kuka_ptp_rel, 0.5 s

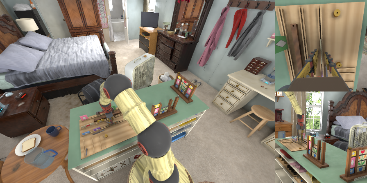R joints -1 23 35 89 0 33 106, 597 7 78, 0 0 -100, -97 26 0, 24. Torso joints 297. Base. Camera 44 140 953, 56 -45 -69, -63 -78 0

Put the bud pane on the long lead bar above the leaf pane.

PTP_REL {A1 -0.08, A2 1.21, A3 0.53, A4 -0.54, A5 -0.02, A6 -1.19, A7 0.10}
